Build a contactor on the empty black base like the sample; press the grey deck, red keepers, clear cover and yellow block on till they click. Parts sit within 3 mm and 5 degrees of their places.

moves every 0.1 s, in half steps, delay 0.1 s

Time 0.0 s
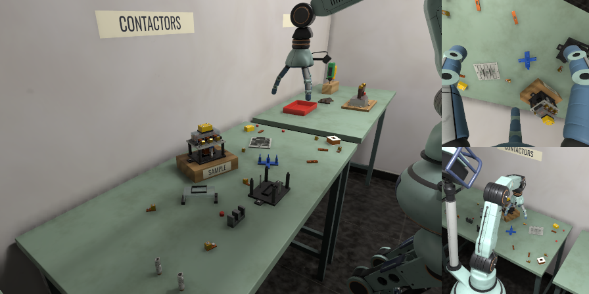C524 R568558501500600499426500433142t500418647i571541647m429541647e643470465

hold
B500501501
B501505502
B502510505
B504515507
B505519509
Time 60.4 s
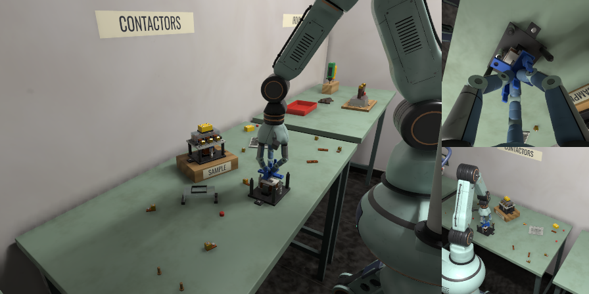C524 R537604443500600499418500558006t500490646i510505646m490506646e587472427

R500506500500500503500
R498514499
R498516499
R500516500
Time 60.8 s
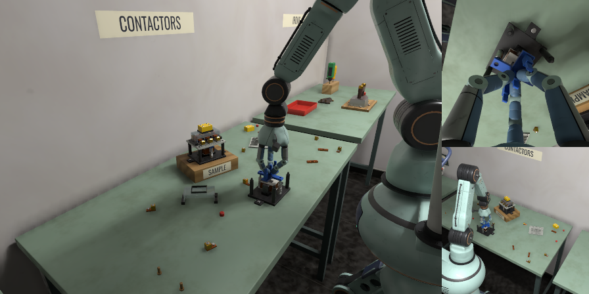C524 R537606443498600499418499558006t500490646i510505646m490506646e586472428

R500512500
R500510500
hold
R502502501
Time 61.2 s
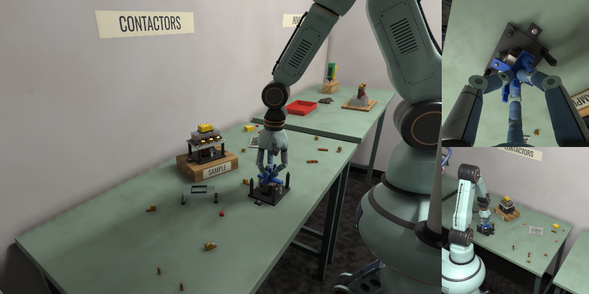C524 R537609443498600499418499558006t500490646i510505646m490506646e584473428

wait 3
Rt500511494i482492489m517493489
Rt500504498i494497497m506497497
Rt500499500i501500500m499500500
Rt500497500i503501500m498501500
Rt500496500i503502500m497502500
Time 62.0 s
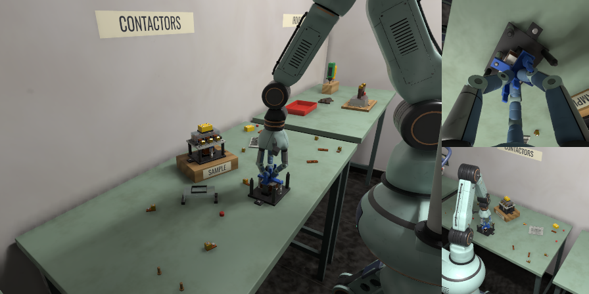C524 R537609443498600499418499558009t500489646i511506647m489507646e584473429

hold
Rt500497500i502501500
Rt500498500
Rt500498500i501501500
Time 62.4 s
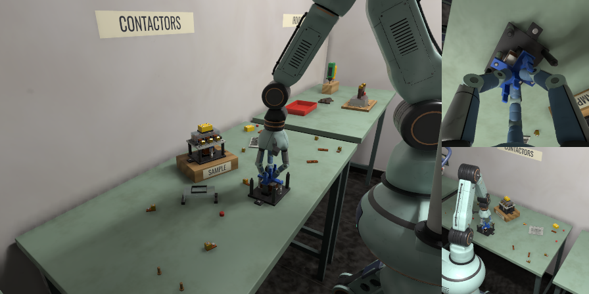C524 R537609443498600499418499558016t500485646i514508647m486508646e584474429

hold
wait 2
R500488500
R500472503t500493500i505503499m494503500
R501458506t500484500i514508499m486508500
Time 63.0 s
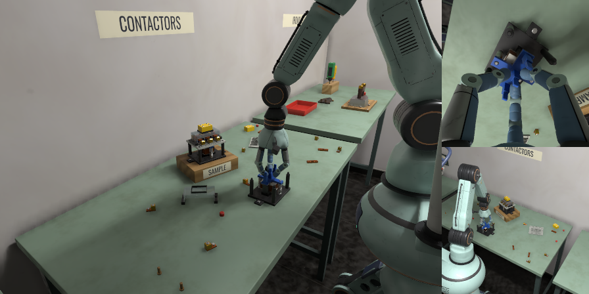C524 R537607443498600499418499558018t500483646i515509647m485508646e584473428

R500452513i513507500
R500452540501504498500
R499456570501510496500
R499474597502514494500
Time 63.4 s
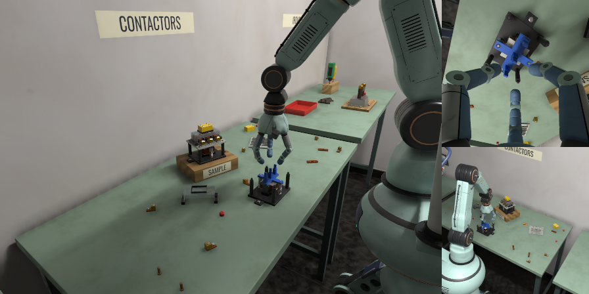C524 R537597450499600500420499560048t500468646i527516646m472516646e591470427

R499492613503518492500
R499508620504520491500
R498516622506522489500
R499520623504524488500
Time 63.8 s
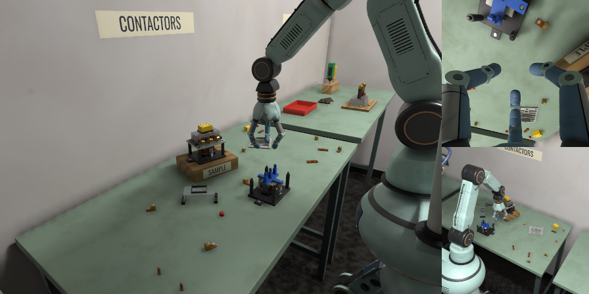C524 R537595474505600501429503570049t500468646i528516647m472516646e588473435

R498520622504524488500
R499520623504526488500
R500520621503526490500
R499520623503526490500
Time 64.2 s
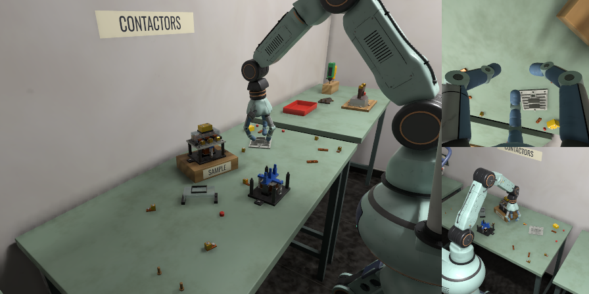C524 R537599500514599500444508582049t500468646i528516647m472516646e579483449

R498520622503524490500
R498520622503522490500
R499520620502522491500
R500522608500518493500
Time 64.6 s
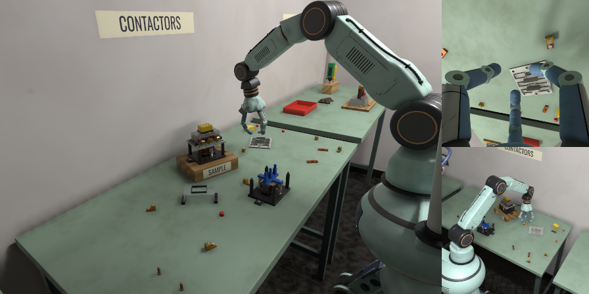C524 R537603527521598497460511591049t500468646i528516647m472516646e573500466

R499526593500514493500
R499532567501510496500
R499536544502506497500
R497532523
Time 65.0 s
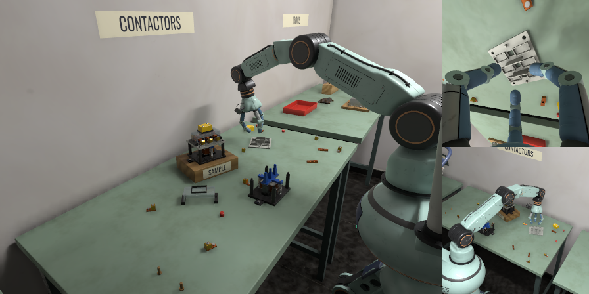C524 R538609545525597494470514594049t500468646i528516647m472516646e570521480

R498528509
R499516502
hold
hold
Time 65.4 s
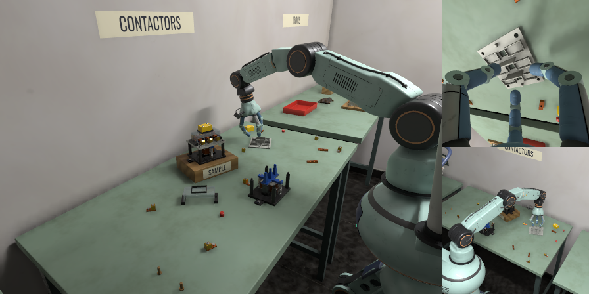C524 R537614547526596495471513595049t500468646i528516647m472516646e569528482

hold
hold
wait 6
R499508502500504500500
R498518503
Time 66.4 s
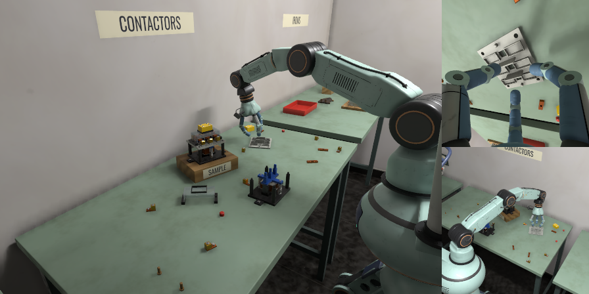C524 R537614547526597495470513595049t500468646i528516647m472516646e569528482

R498522503
R499520502499502502500
R500522500
R500522500500500500500
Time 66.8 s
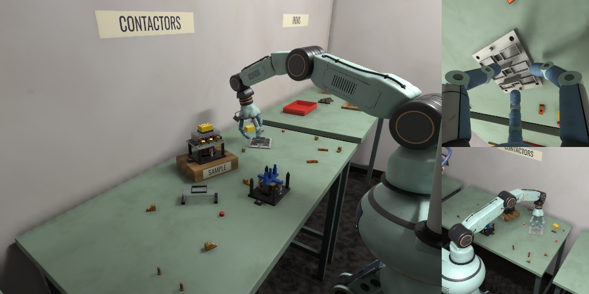C524 R537618547525597494473513595049t500468646i528516647m472516646e568531483

R500520500
R500516500
hold
R500502500
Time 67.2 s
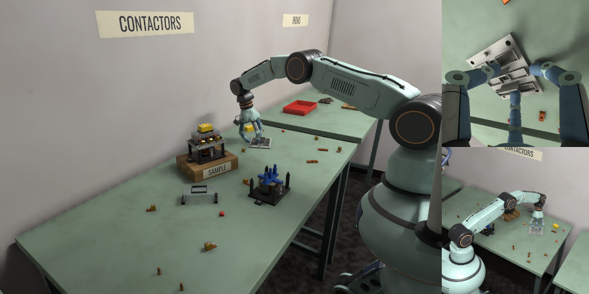C524 R537622547525597494473513595049t500468646i528516647m472516646e568534484

Rt500504500i496498500m504498500
hold
Rt500504500i496498500m504498500
Rt500504500i501501500m504498500
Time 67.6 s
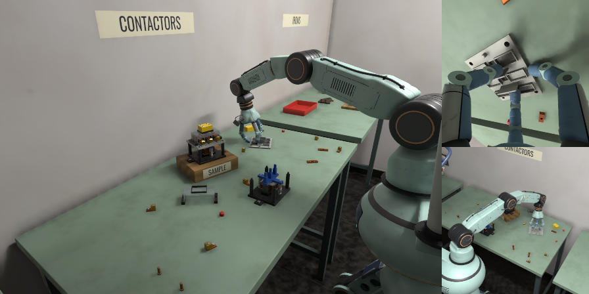C524 R537623547525597494473513595043t500471646i526515647m475515646e568534484

Rt500504500m504498500
Rt500499500
Rt500501500i499500500m501499500
Rt500505499i493496498m506496498
Rt500510497i487492496m512493495
Rt500513495i485491494m516490493
Ri489493495
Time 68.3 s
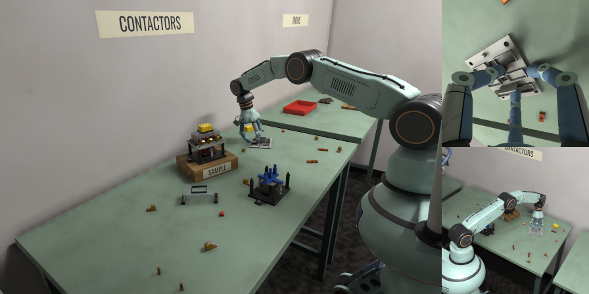C524 R537622547525597494473513595037t500473647i522513646m477514647e568534484

Ri490494496
Rt500513495i488493495m516490493
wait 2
R500488500
R501474498500500500500
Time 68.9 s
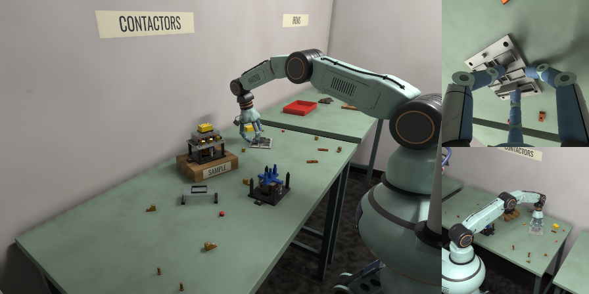C524 R537622547525597494473513595036t500474646i522513645m477514646e568533484

R500464487500502500500t500509497i493496497m510491495
R499460472i498499499m508489495
R498462450499504502500t500510497i496498499m509488495
R496466429500508503500t500511496i495497498m511487494
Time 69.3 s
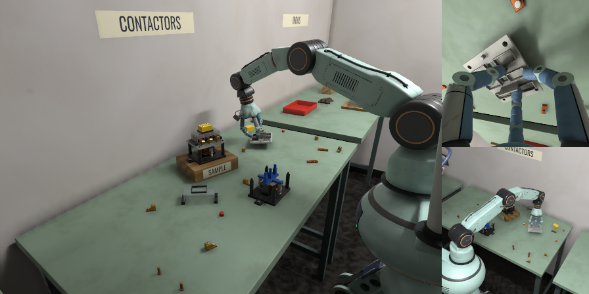C524 R537615543525597494474513596032t500474646i518510644m479515646e569526481

R495468408500510503500t500513495i493496498m512486493
R494470392500512503500
R495470388500514503500m512485493
R495470388500516503500i494497497
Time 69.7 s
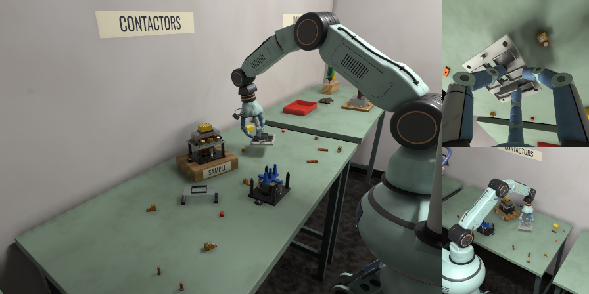C524 R535608522522597493481511598031t500474647i517510645m479514646e570506470

R494470387499516502500
R494470387499518502500
R494470387500518503500
R494470387500516503500i496497498m512485493
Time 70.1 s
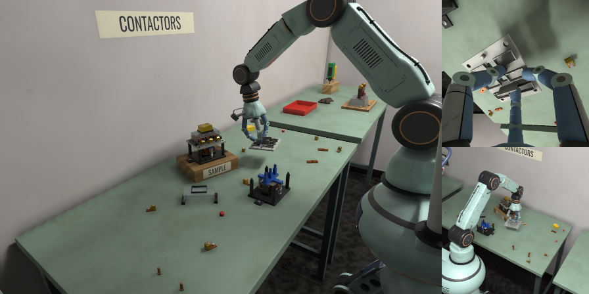C524 R534602498519598492493509599031t500474647i516510644m478513647e573491456

R494470387500516503500
R494470387500516503500
R494468387500516503500
R495470388500514503500
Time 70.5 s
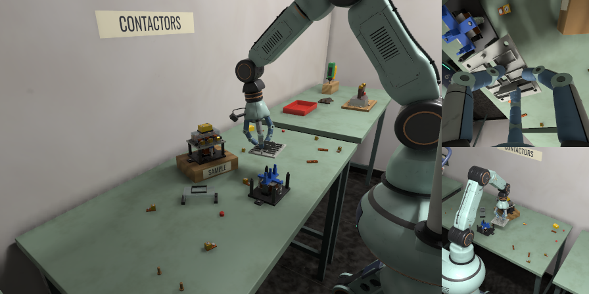C524 R533595473516598492505508600031t500474647i516510644m478513647e578480442

R495476398499512502500i497497498m512485492
R493486414499510502500
R494500435499506502500
R496516456499504502500i498497499m512484492
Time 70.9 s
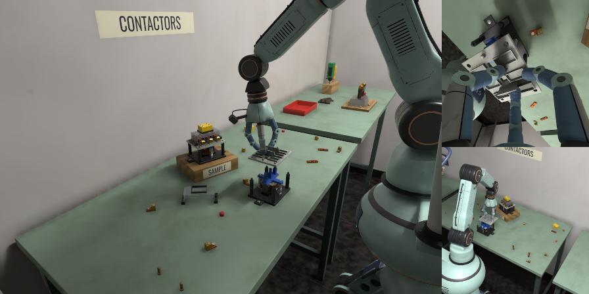C524 R532591452513599492513507599032t500474647i517510644m478513647e584474431

R498524476
R499524492
R498514499
hold
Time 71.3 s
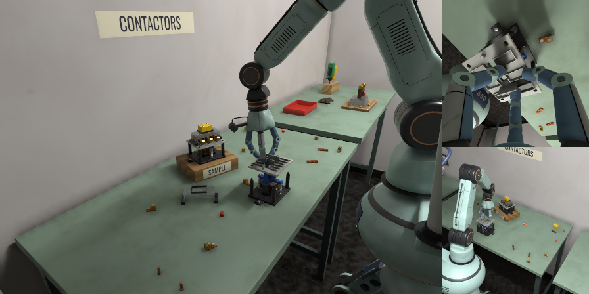C524 R532596447513599491514507599032t500474647i517510644m478513647e583474430

R500500500i499497499
hold
R502502501
R500508500500500497500
R501514498
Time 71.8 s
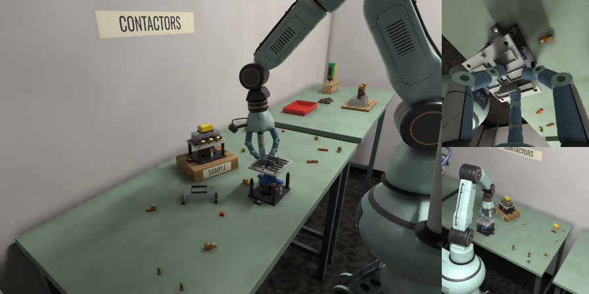C524 R532597448513599491514507599032t500474647i517510644m478513647e582475430

R500520500t499513494i500498499m512485492
R500522500
R500524500
R500524500
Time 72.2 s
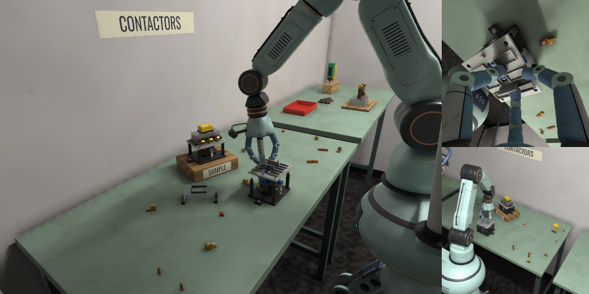C524 R532601447514599491514507599032t500474646i517509644m478513646e579476431

R500520500
R500518500
R500514500t499513495i500499501
R500510500
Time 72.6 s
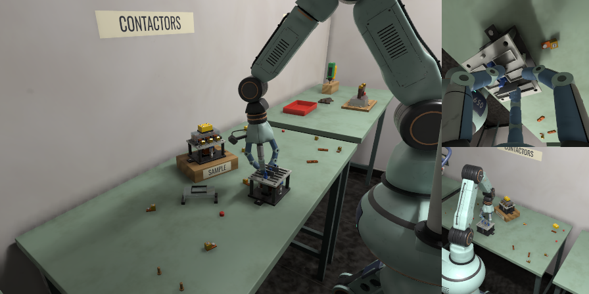C524 R532606447514599491514507599032t500474646i517509644m478513646e576478432

hold
hold
R500502500t499510496m510491495
Rt500503499m503496499
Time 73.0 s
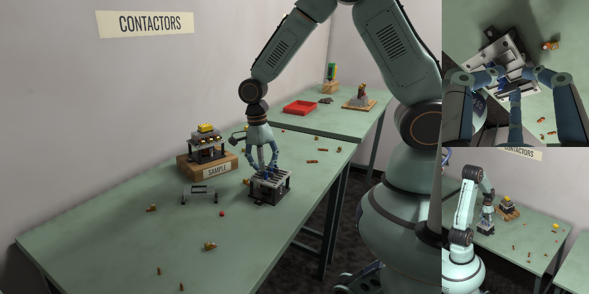C524 R532607447514599491514507599032t500474646i517509644m478513646e576479433

Rt500499500i501501500m499500500
Rt500497500i503502500m497501500
Rt500497500m497501500
hold
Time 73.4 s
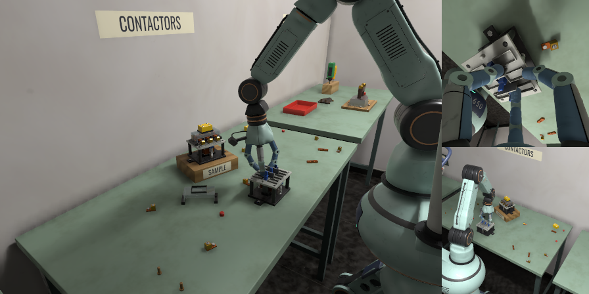C524 R531607447514599491514507599036t500471646i519510644m477515646e576479433

hold
hold
R502490501t500494500i507504501m493503500
R503478502t500493500i508505502m492503500
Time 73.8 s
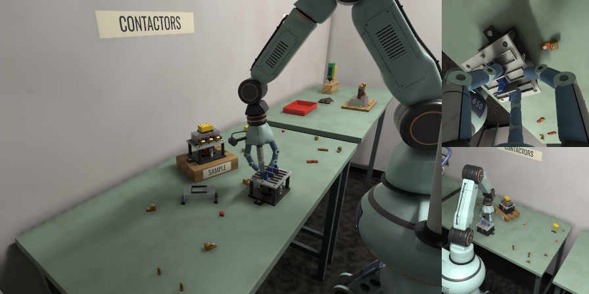C524 R532607447514599491514507599039t500470646i520511644m476515646e576479433

R506468499502500501500t500494500i508505502m493503500
R508466493502500504500m495502500
R522478481507498513500t500498500m499500500
R533498473514498521500t500500501i501501500m501499500
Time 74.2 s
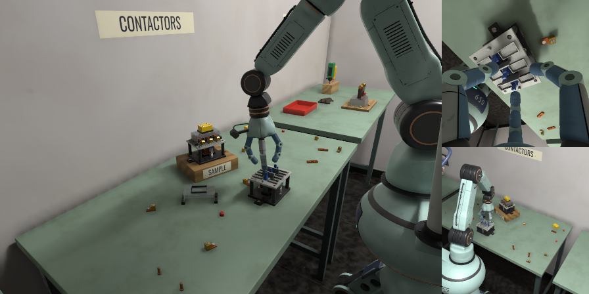C524 R533600447511599492514506599055t500464646i529516646m468518646e581475431

R527518478512498517500t500502500m502499500
R513532490506498509500
R501536498502498504500
R500528500
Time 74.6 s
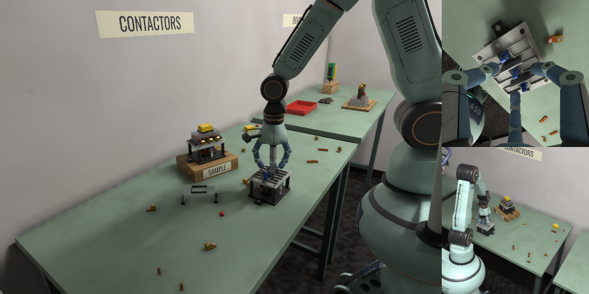C524 R537605443501600500512500599054t500465646i529517646m470517646e587472427

R500520500
R500514500
R500514500
R500520500i499500500
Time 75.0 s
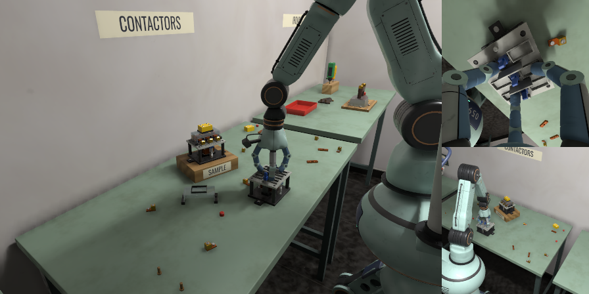C524 R537608443500600500512500599054t500465646i529517646m470518646e584473428

R500524500t500505499i493496499m506496499
R500528500i493496499m507496499
R502532501
R502536501
hold
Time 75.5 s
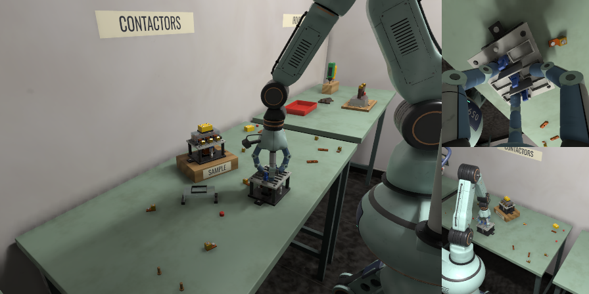C524 R537608443500600500512500599052t500465645i527515645m470518645e583474429

hold
hold
R502506501t500504500i497498500m506496500
R503476502500500500500t500501501i500500501m503498501
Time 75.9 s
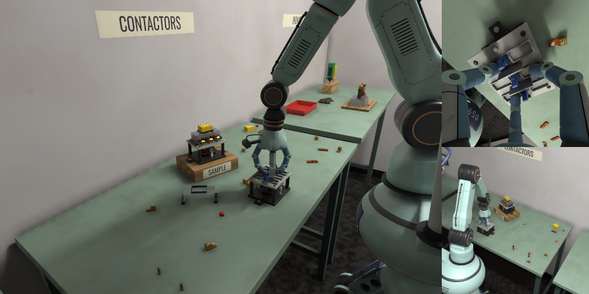C524 R537608443500600499512501599050t500466645i526515645m471518645e583474429

R508456509t500498501i506504502m497501502
R519450517t500503501i498499502m497502502
R536462535500496500500t500511501i491495501
R553474556499492502500
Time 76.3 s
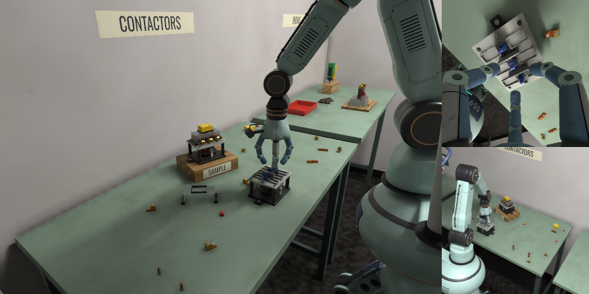C524 R540600446500600499512501599049t500468647i526515647m470518647e590470427

R570490574499488502500t500511500i495497500
R580504584500486503500t500506500i496498500
R582512588500486503500t500503498i495497498m506496498
R583512586499484502500t500507497i489493495m513492496
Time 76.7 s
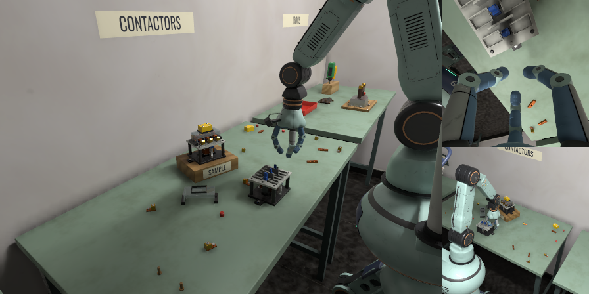C524 R556599462497600498503502600034t500480647i518510647m470518647e599468428

R584514584499484502500t500501500i499500500m509495500
R588514585499482502500t500499501m508495501
R590514584499482502500t500501500i500500501m500500501
R591514582499482502500t500507497i492495496m506496496
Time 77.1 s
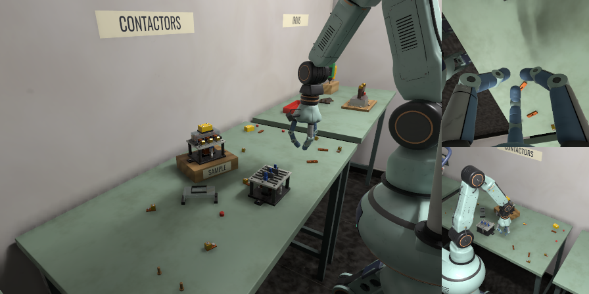C524 R574601480495600495490504599022t500482646i515509646m481511646e601469435

R593514579499482502500t500498501i502501501m502498501
R593514579499482502500t500496502
R596514576499482502500m500500502
R594514575499482502500
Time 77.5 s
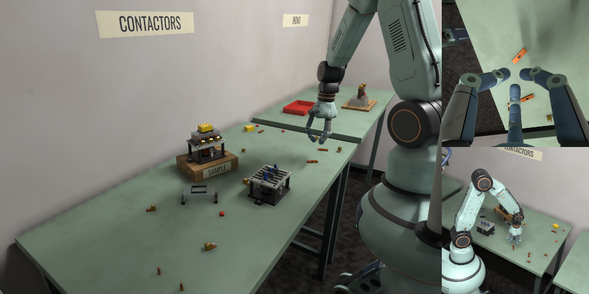C524 R594604497492599493477505597021t500482646i515509646m483509647e605472447

R595514573497484500500
R596516571497484500500
R587518564500486500500
R576522556500490500500
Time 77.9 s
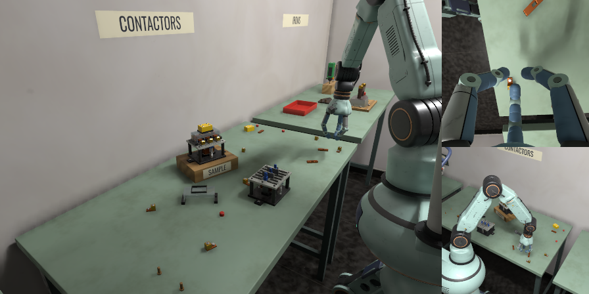C524 R614607513491599490465507593022t500481647i516509647m483509647e613478461

R554528541498492499500
R532532527
R516532515501498498500
R506528505
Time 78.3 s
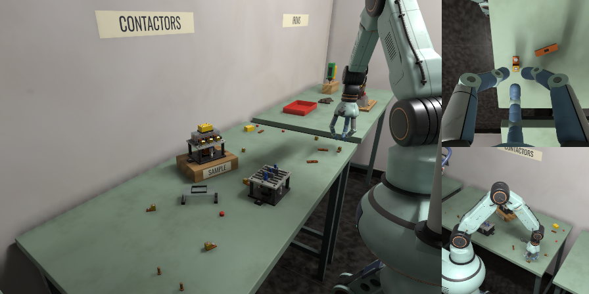C524 R625613521492599488461508592022t500481647i516509647m483509647e618485471

R502516501
hold
hold
hold
R497508500
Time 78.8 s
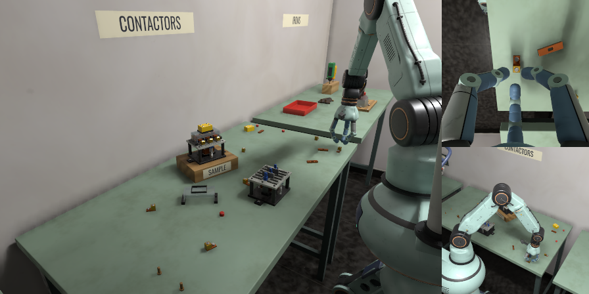C524 R625616521492599489460507591022t500481647i516509647m483509647e619487473

R494518501500502500500
R496524499
R498524499
R500524500
